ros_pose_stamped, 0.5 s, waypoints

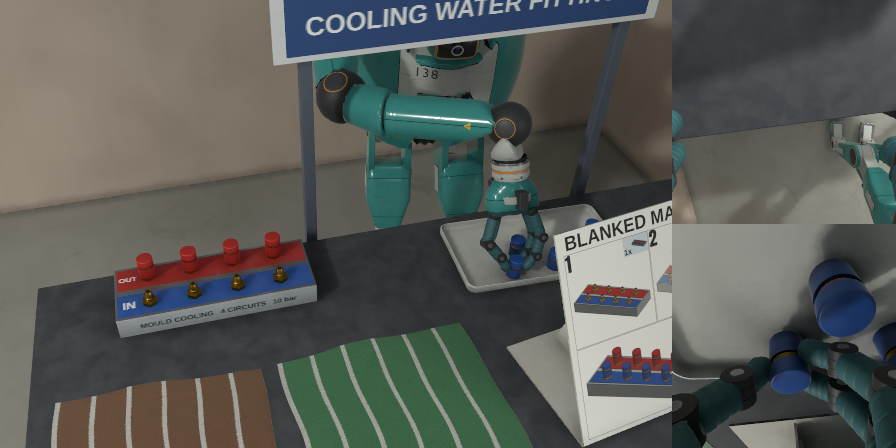R 572 45 34, 38 8 -92, -19 98 1, 16, tips 0 -15 145, 12 17 146, -12 18 146. L 372 485 266, 13 0 -99, 0 -100 0, 126, tips 0 75 145, 12 -74 147, -12 -74 147. Base. Camera 1458 -307 877, -77 4 -64, 6 100 -1
right_pose: {position: {x: 0.5722, y: 0.0451, z: 0.0341}, orientation: {x: -0.095, y: 0.976, z: 0.022, w: 0.194}}
right_gripper: {position: 0.0157}
right_thumb: {thumb_x: 0.0000, thumb_y: -0.0152, thumb_z: 0.1449}
right_index: {index_x: 0.0115, index_y: 0.0172, index_z: 0.1463}
right_middle: {middle_x: -0.0115, middle_y: 0.0180, middle_z: 0.1464}
left_pose: {position: {x: 0.3724, y: 0.4853, z: 0.2657}, orientation: {x: 0.998, y: 0.002, z: 0.063, w: 0.001}}
left_gripper: {position: 0.1261}
left_thumb: {thumb_x: 0.0000, thumb_y: 0.0751, thumb_z: 0.1455}
left_index: {index_x: 0.0115, index_y: -0.0741, index_z: 0.1465}
left_middle: {middle_x: -0.0115, middle_y: -0.0741, middle_z: 0.1465}
base: {forward: 0.0000, left: 0.0000, turn_left: 0.000}

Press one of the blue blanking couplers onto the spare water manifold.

right_pose: {position: {x: 0.5410, y: 0.0270, z: 0.0741}, orientation: {x: -0.100, y: 0.976, z: 0.022, w: 0.195}}
right_gripper: {position: 0.0010}
right_thumb: {thumb_x: 0.0000, thumb_y: 0.0051, thumb_z: 0.1355}
right_index: {index_x: 0.0115, index_y: 0.0021, index_z: 0.1407}
right_middle: {middle_x: -0.0115, middle_y: 0.0009, middle_z: 0.1404}
left_pose: {position: {x: 0.3728, y: 0.4854, z: 0.2656}, orientation: {x: 0.998, y: 0.003, z: 0.063, w: 0.001}}
